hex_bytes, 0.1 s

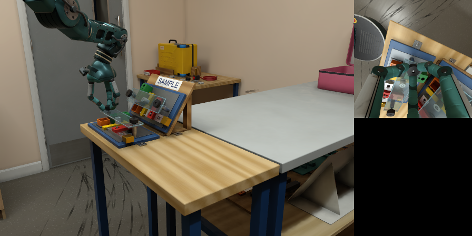R -247 270 1046, 9 99 5, 87 -11 47, 21, tips 0 -18 151, 16 9 151, -16 9 152. Base. Camera 1192, 0 29 96, 100 1 0

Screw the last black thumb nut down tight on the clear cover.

8008008007FE7B3A8FF6280080080080080080080C7FA7FA800800800
